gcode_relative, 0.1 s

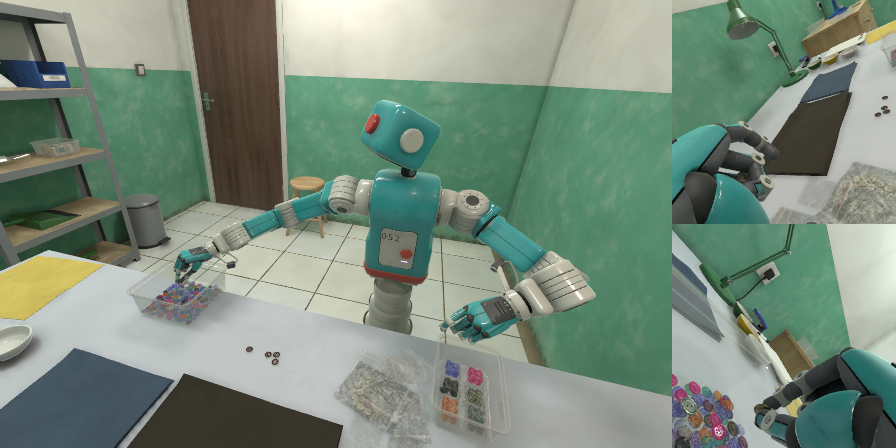R 315 -489 68, 46 -36 -81, 64 -50 58, 0, tips 10 26 82, 11 35 83, 4 29 44, -6 27 40, -14 27 35. L 392 111 171, -12 -51 -85, -68 67 -31, 30, tips 10 -4 72, 10 -58 73, 4 -29 49, -6 -27 44, -14 -26 39. Camera 792 23 522, -87 -24 -44, -28 96 4

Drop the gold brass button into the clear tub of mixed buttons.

T1 G91 G1 X0.0 Y0.0 Z0.0 A0.0 B0.0 C0.0 S0.2
T1 M100 (thumb) -1.1 -2.1 0.0
T1 M100 (index) 0.0 3.2 0.1
T2 G91 G1 X0.0 Y0.0 Z0.0 A0.0 B0.0 C0.0 S30.3
